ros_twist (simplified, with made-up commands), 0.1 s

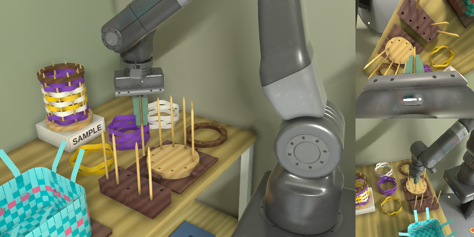R 449 -25 164, 1 2 -100, 82 57 2, 5. Camera -23 680 613, 41 -78 -47, -89 -45 -4

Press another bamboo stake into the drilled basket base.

twist: {linear: {x: 0.032, y: -0.150, z: -0.032}, angular: {x: 0.00, y: 0.00, z: 0.00}}
gripper: {position: 0.000}
